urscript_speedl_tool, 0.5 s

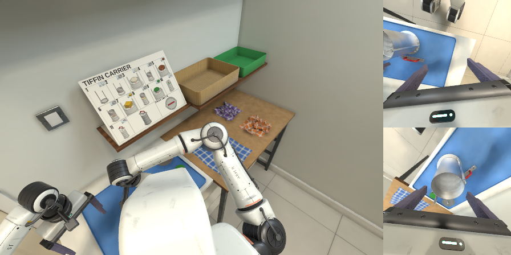R -221 681 372, 5 94 34, -99 0 15, 128. L -397 662 199, 0 100 0, -40 0 -92, 128. Base. Camera 900, -3 69 73, 100 5 0

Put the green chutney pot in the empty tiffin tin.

speedl(in_tool([-0.130, -0.046, -0.039, -0.03, 0.15, -0.10]), a=5) # right
rq_move(10) # right
speedl(in_tool([0.000, 0.000, 0.000, 0.00, 0.00, 0.00]), a=5) # left
rq_move(0) # left
set_base([0.000, 0.000, 0.000])
